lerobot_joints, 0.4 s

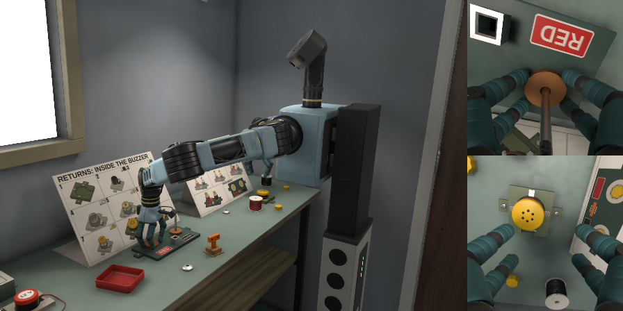R joints 82 75 -94 122 -98 82 -140, 392 -288 126, 0 0 -100, 99 15 0, 61, tips 19 -39 131, 19 38 131, -19 38 131, -19 -39 131. L joints 75 67 -101 98 -100 67 139, 448 347 28, 0 0 -100, -26 97 0, 32, tips 19 24 130, 19 -24 130, -19 -24 130, -19 25 130. Torso joints 722. Base. Camera -385 1176 622, 51 -82 -24, -84 -54 3
{"right_j1.pos": 82.3, "right_j2.pos": 74.7, "right_j3.pos": -93.7, "right_j4.pos": 122.1, "right_j5.pos": -97.5, "right_j6.pos": 81.7, "right_j7.pos": -140.5, "right_grip.pos": 55, "right_thumb_x.pos": 19.0, "right_thumb_y.pos": -39.0, "right_thumb_z.pos": 130.7, "right_index_x.pos": 18.6, "right_index_y.pos": 38.4, "right_index_z.pos": 130.6, "right_middle_x.pos": -18.6, "right_middle_y.pos": 38.4, "right_middle_z.pos": 130.6, "right_ring_x.pos": -18.6, "right_ring_y.pos": -38.5, "right_ring_z.pos": 130.6, "left_j1.pos": 75.3, "left_j2.pos": 66.9, "left_j3.pos": -100.5, "left_j4.pos": 98.0, "left_j5.pos": -100.1, "left_j6.pos": 67.1, "left_j7.pos": 138.8, "left_grip.pos": 29, "left_thumb_x.pos": 19.3, "left_thumb_y.pos": 24.2, "left_thumb_z.pos": 129.7, "left_index_x.pos": 18.6, "left_index_y.pos": -24.2, "left_index_z.pos": 130.1, "left_middle_x.pos": -18.6, "left_middle_y.pos": -24.3, "left_middle_z.pos": 130.3, "left_ring_x.pos": -18.6, "left_ring_y.pos": 24.6, "left_ring_z.pos": 130.4, "t1.pos": 722.0, "forward.pos": 0.0, "left.pos": 0.0, "turn_left.pos": 0.0}

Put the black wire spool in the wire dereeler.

{"right_j1.pos": 80.4, "right_j2.pos": 80.8, "right_j3.pos": -92.4, "right_j4.pos": 105.3, "right_j5.pos": -94.9, "right_j6.pos": 78.9, "right_j7.pos": -143.8, "right_grip.pos": 55, "right_thumb_x.pos": 19.0, "right_thumb_y.pos": -39.1, "right_thumb_z.pos": 130.7, "right_index_x.pos": 18.6, "right_index_y.pos": 38.8, "right_index_z.pos": 130.7, "right_middle_x.pos": -18.6, "right_middle_y.pos": 38.7, "right_middle_z.pos": 130.6, "right_ring_x.pos": -18.6, "right_ring_y.pos": -38.9, "right_ring_z.pos": 130.6, "left_j1.pos": 82.4, "left_j2.pos": 71.1, "left_j3.pos": -97.4, "left_j4.pos": 104.3, "left_j5.pos": -96.5, "left_j6.pos": 76.4, "left_j7.pos": 138.1, "left_grip.pos": 38, "left_thumb_x.pos": 18.3, "left_thumb_y.pos": 29.5, "left_thumb_z.pos": 130.7, "left_index_x.pos": 18.6, "left_index_y.pos": -29.3, "left_index_z.pos": 131.1, "left_middle_x.pos": -18.6, "left_middle_y.pos": -29.4, "left_middle_z.pos": 131.2, "left_ring_x.pos": -18.6, "left_ring_y.pos": 29.5, "left_ring_z.pos": 131.3, "t1.pos": 722.7, "forward.pos": 0.0, "left.pos": -0.1, "turn_left.pos": 0.0}
